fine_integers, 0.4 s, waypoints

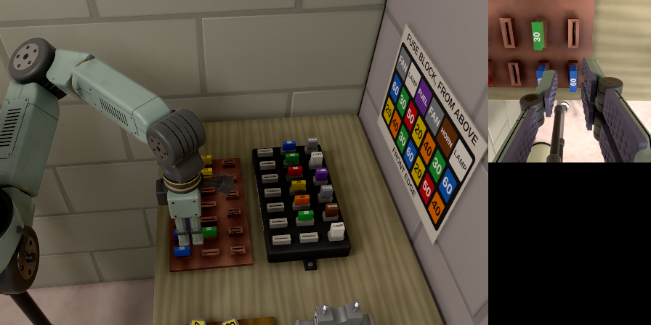R 535 88 99, 1 0 -100, 1 -100 0, 24. Base. Camera 587 -424 823, 7 68 -73, 100 -9 1
53499,8837,9937,-31370,-172,-126,2401,0,0,0

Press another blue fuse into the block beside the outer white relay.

51388,8433,7834,-31430,-168,18,2402,-1,1,0
